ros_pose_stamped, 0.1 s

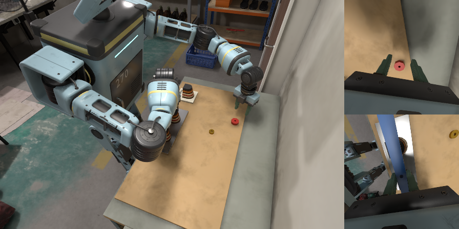R 261 -1 138, 0 0 -100, 100 0 0, 26. L 581 198 77, 0 0 -100, 90 -44 0, 51. Base. Camera 546 -603 840, -27 62 -73, 93 37 -4
right_pose: {position: {x: 0.2609, y: -0.0012, z: 0.1381}, orientation: {x: 0.708, y: 0.707, z: 0.000, w: 0.001}}
right_gripper: {position: 0.0258}
left_pose: {position: {x: 0.5811, y: 0.1978, z: 0.0774}, orientation: {x: 0.849, y: 0.529, z: -0.001, w: 0.001}}
left_gripper: {position: 0.0511}
base: {forward: 0.0000, left: 0.0000, turn_left: 0.000}

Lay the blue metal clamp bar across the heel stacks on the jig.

right_pose: {position: {x: 0.2610, y: -0.0002, z: 0.1331}, orientation: {x: 0.708, y: 0.707, z: 0.001, w: 0.000}}
right_gripper: {position: 0.0163}
left_pose: {position: {x: 0.5811, y: 0.1978, z: 0.0775}, orientation: {x: 0.849, y: 0.529, z: -0.001, w: 0.001}}
base: {forward: -0.0001, left: 0.0000, turn_left: 0.000}
